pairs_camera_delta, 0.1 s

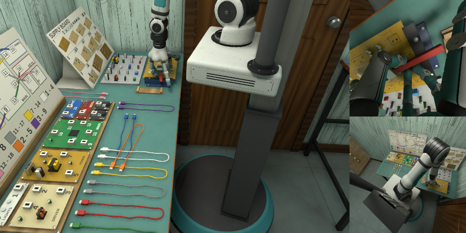R -72 -214 1288, -2 73 69, -100 5 -8, 18, tips 0 -16 145, 109 -36 132, 10 14 145, -10 14 145, -109 -36 132. Base. Camera 1461, 1 -78 -62

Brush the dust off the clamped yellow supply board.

position x=+1 y=+0 z=+0 rotation rx=+0.3 ry=+0.0 rz=+0.1 grip=+5 thumb thumb_x=+0 thumb_y=-4 thumb_z=+2 index index_x=+4 index_y=-1 index_z=-4 middle middle_x=+1 middle_y=+2 middle_z=+2 ring ring_x=-2 ring_y=+2 ring_z=+2 little little_x=-4 little_y=-1 little_z=-4 | base forward=+0 left=+0 turn_left=+0.0
